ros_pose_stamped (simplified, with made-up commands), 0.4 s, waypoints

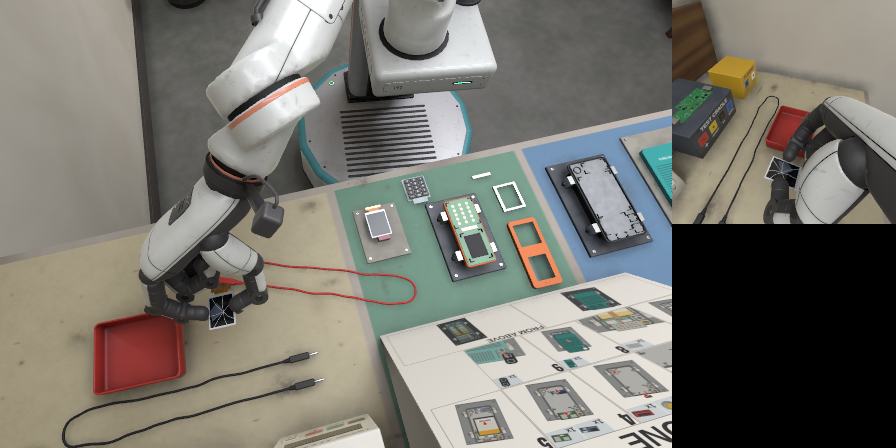R 716 -415 93, 48 13 -87, 11 -99 -8, 15, tips 25 41 155, 25 91 156, 9 64 89, -14 60 80, -31 60 72. Camera 797 -280 605, -35 5 -94, 11 99 1
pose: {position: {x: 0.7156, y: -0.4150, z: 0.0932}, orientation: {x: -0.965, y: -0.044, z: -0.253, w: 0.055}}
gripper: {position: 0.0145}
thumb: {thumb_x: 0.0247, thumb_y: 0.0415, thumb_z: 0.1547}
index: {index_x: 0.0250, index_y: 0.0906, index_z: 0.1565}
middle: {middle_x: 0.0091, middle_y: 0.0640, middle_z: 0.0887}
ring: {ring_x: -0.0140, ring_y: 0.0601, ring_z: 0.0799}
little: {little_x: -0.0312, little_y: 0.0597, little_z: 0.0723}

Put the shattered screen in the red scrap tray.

pose: {position: {x: 0.7375, y: -0.5309, z: 0.0725}, orientation: {x: -0.959, y: -0.037, z: -0.273, w: 0.062}}
gripper: {position: 0.0000}
thumb: {thumb_x: 0.0251, thumb_y: 0.0458, thumb_z: 0.1533}
index: {index_x: 0.0252, index_y: 0.0870, index_z: 0.1546}
middle: {middle_x: 0.0092, middle_y: 0.0641, middle_z: 0.0886}
ring: {ring_x: -0.0142, ring_y: 0.0605, ring_z: 0.0798}
little: {little_x: -0.0307, little_y: 0.0597, little_z: 0.0722}
